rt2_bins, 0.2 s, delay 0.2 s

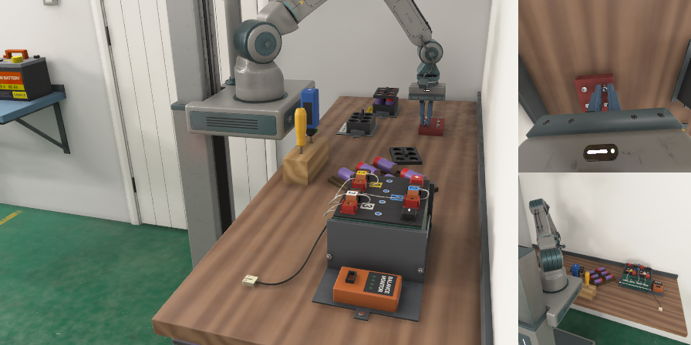R 517 291 45, 1 0 -100, -100 0 -1, 9. Base. Camera 615 -1373 583, -35 85 -40, 93 36 -6

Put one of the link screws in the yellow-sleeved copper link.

0 127 123 150 128 128 128 255 128 128 128
